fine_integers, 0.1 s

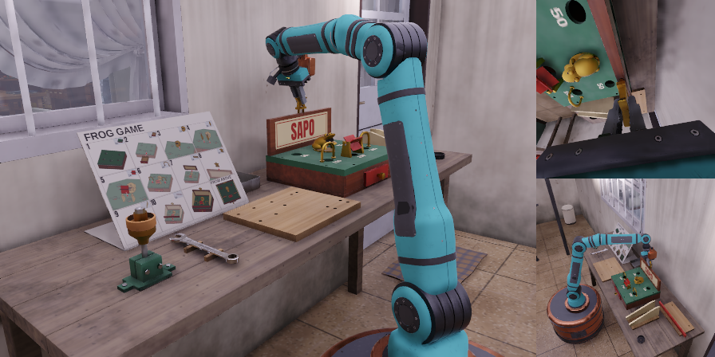R 743 335 1041, 38 -27 -89, 58 82 0, 12. Base. Camera -898 235 1224, 95 13 -28, 13 -99 -3
74253,33492,104075,8087,25502,-1980,1192,0,0,0

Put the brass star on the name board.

74216,33503,103134,8111,25517,-1927,0,-12,6,-1
